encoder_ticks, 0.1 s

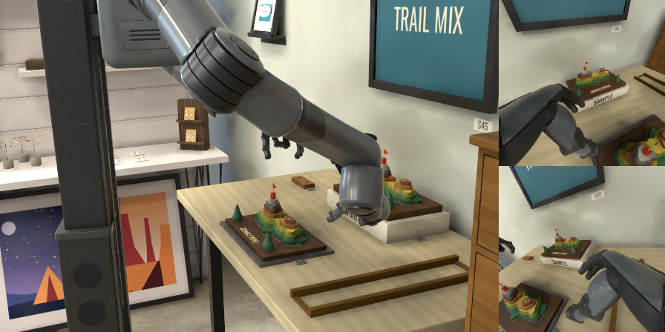R joints 18 61 -55 95 130 -27 -24, 435 -146 135, -31 71 -63, 93 37 -4, 64, tips 17 6 124, 27 87 125, 6 87 125, -13 41 66. L joints -29 69 -31 121 -5 -16 97, 364 247 171, 4 -51 -86, -99 -16 5, 70, tips 17 -4 124, 27 -90 125, 6 -90 125, -13 -41 66. Torso joints 915. Base. Camera 111 -1261 566, 10 96 -27, 99 -11 -3
2258,2744,1427,3132,3529,1736,1775,64,17,6,124,27,87,125,6,87,125,-13,41,66,1718,2838,1690,3430,1992,1865,3148,70,17,-4,124,27,-90,125,6,-90,125,-13,-41,66,915,0,0,2048

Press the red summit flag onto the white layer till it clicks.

2259,2744,1426,3131,3528,1736,1776,64,17,7,124,28,86,125,6,87,124,-13,41,66,1643,2732,1809,3342,1997,1979,3173,69,17,-4,124,27,-89,125,6,-89,125,-13,-41,66,915,0,0,2048
